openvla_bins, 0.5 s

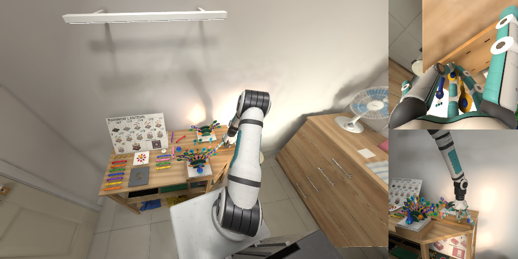R 258 129 1074, -5 64 77, -16 -76 63, 2, tips 0 -6 147, 107 -35 134, 7 8 148, -6 8 149, -106 -35 135. Base. Camera 938, 0 -67 -74

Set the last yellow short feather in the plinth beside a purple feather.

124 112 113 128 128 128 0 128 128 128 124 129 131 128 128 128 128 128 128 129 129 129 128 128 128
